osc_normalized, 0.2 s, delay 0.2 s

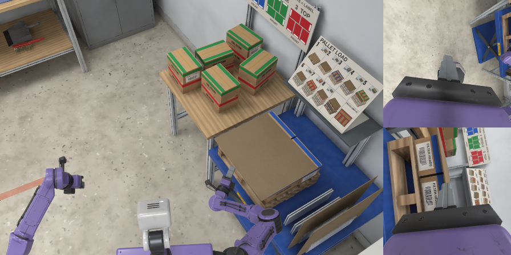R 641 -327 82, 89 -45 0, 0 0 100, 0. L 446 364 353, 34 -18 -92, -6 -98 17, 0. Base. Camera -283 -94 1705, 60 -2 -80, -5 -100 -2

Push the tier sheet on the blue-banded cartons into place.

[0.034, -0.064, 0.000, 0.000, 0.000, 0.000, 1.00, 0.000, 0.000, 0.000, 0.000, 0.000, 0.000, 0.99, 0.000, 0.000, 0.000]
